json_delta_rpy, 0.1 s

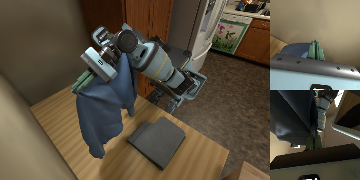R 439 23 1346, 13 99 3, -96 12 24, 3. L 719 148 1362, 88 -9 -47, 20 -82 53, 3. Base. Camera 789 503 1644, -48 -55 -69, -74 67 -2

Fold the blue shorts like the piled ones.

{"right": {"grip": 0.00}, "left": {"grip": 0.00}, "base": {"forward": -5.5, "left": 16.6, "turn_left": -1.2}}
